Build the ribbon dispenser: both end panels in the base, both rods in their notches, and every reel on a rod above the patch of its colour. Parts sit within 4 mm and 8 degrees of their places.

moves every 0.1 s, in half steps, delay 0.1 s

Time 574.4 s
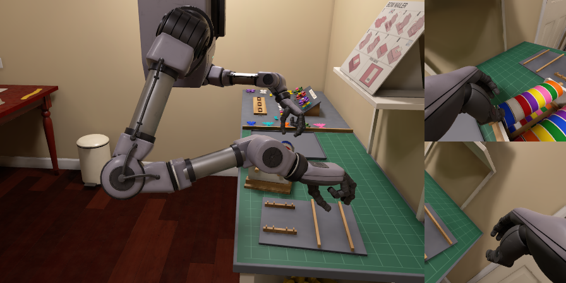C522 R572613434542591496590459517029t515524624i522569625m505569626r489540566l473538559e450593427 L578628591477590463408493539031t515476624i523430625m505430626r489460566l473462559e489576641

L511528539465500508500t500499500i500501500m500501500
L513530539464496502500
L511532539464494498500m500499500
L509532539463492494500
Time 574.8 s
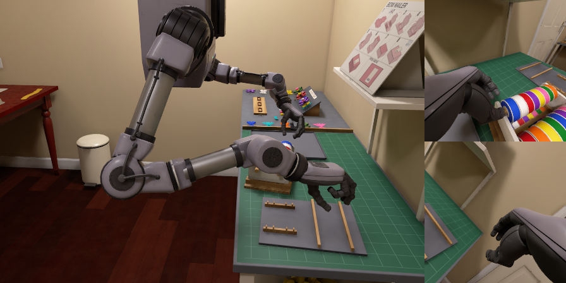C522 R572613434542591496590459517029t515524624i522569625m505569626r489540566l473538559e450593427 L580633598472576442409497541027t515474624i522432625m505433626r489460566l473462559e494574643

L506532538463492492500
L502532534465492490500
L497528529467494490500
L491524523469496490500
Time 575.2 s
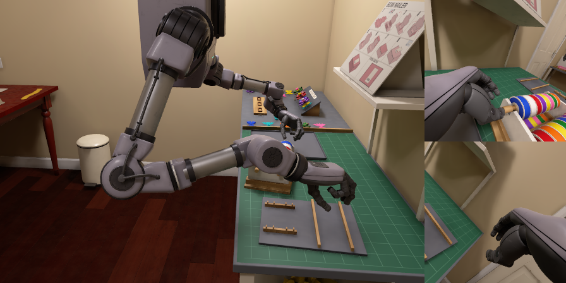C522 R572613434542591496590459517029t515524624i522569625m505569626r489540566l473538559e450593427 L582639605479560422407512535028t515475624i522432625m505432625r489460566l473462559e499578639

L490516515475498491500
L489510507481500494500
hold
L496502502498502498500
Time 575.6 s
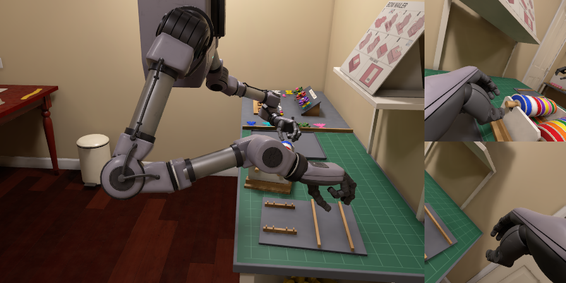C522 R572613434542591496590459517029t515524624i522569625m505569626r489540566l473538559e450593427 L580642609484545412408525529028t515475624i522432625m505432625r489460566l473462559e505582634

hold
L500500500500500500500
L500500496t500498500i500502500m500502500
L494502481t500497500m500501500
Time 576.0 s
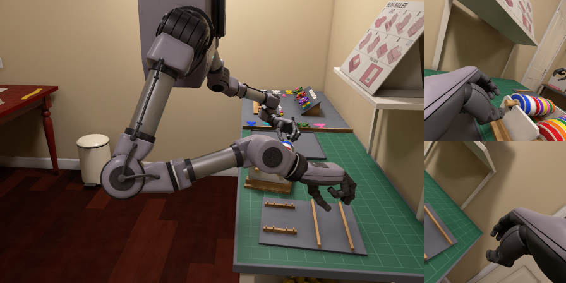C522 R572613434542591496590459517029t515524624i522569625m505569626r489540566l473538559e450593427 L580642609484544412408526530028t515475624i522432625m505432625r489460566l473462559e506583634

L488504463t501491498i500505499m500504499r500500498l500500498
L485506457t500498500i500503500m500502500r500500501l500500501
L488504465t500497500i500505500m500505500r500500501l500500501
L496500480500498500500r500500501l500500501
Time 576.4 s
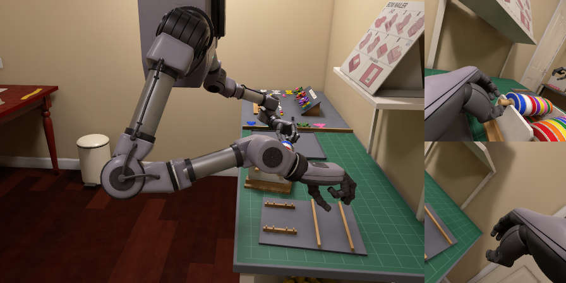C522 R572613434542591496590459517029t515524624i522569625m505569626r489540566l473538559e450593427 L578642604484544412408526530019t516469624i522436625m505435625r489460565l473462558e501584634

Lt500497500i500505500m500505500
L500500500t500497500i500505500m500505500
Lt500497500i500505500m500505500
L500498500t500497500i500500499m500505500
